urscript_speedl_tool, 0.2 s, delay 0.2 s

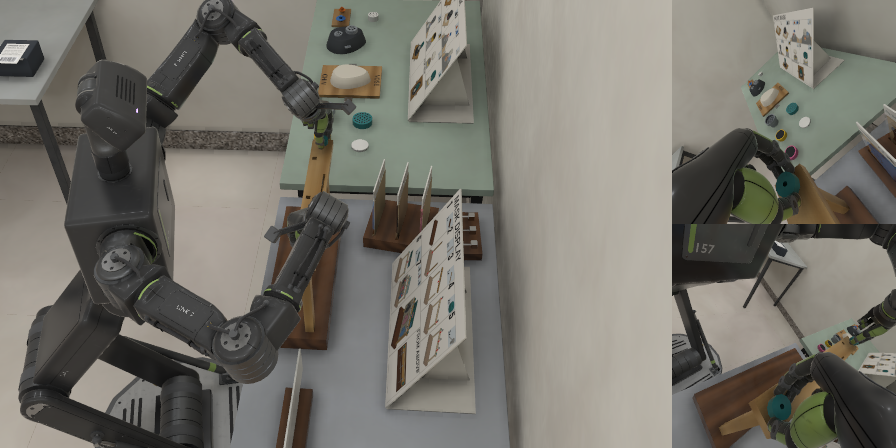R -109 1213 1136, 0 100 -1, -41 1 91, 22, tips 15 28 124, 24 66 125, 6 65 125, -10 40 63, -21 40 58. L -76 1213 1506, 0 100 1, -21 0 -98, 22, tips 16 -28 124, 24 -64 125, 6 -66 125, -10 -41 63, -21 -39 57. Base. Camera 1508, -3 71 71, 100 4 0

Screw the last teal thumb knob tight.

speedl(in_tool([-0.005, -0.001, 0.000, -0.01, 0.02, 1.72]), a=5) # right
rq_move(238) # right
set_thumb([-0.001, 0.009, -0.003]) # right
set_index([-0.001, -0.005, -0.005]) # right
set_middle([0.000, -0.005, -0.005]) # right
set_ring([0.001, -0.001, -0.014]) # right
set_little([-0.003, 0.000, -0.008]) # right
speedl(in_tool([0.000, 0.001, 0.000, -0.01, -0.02, 1.71]), a=5) # left
rq_move(239) # left
set_thumb([0.000, -0.010, 0.000]) # left
set_index([-0.001, 0.006, 0.000]) # left
set_middle([0.000, 0.005, 0.000]) # left
set_ring([0.000, 0.000, -0.013]) # left
set_little([-0.003, 0.005, -0.004]) # left
set_base([0.000, 0.000, 0.00])
